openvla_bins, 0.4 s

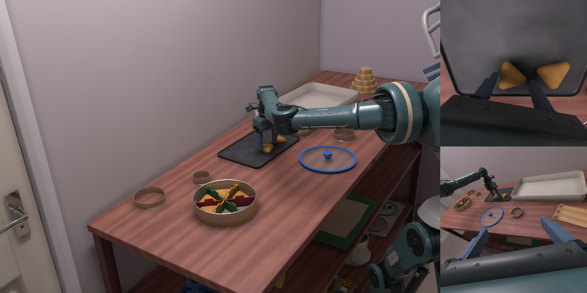R 788 -274 1772, -84 38 39, 26 -36 90, 110. L 188 -13 1862, 7 90 44, 79 -31 52, 66. Base. Camera 864, -7 -89 -44

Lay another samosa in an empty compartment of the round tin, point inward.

128 128 128 128 128 128 255 128 131 129 128 128 128 152 128 128 128
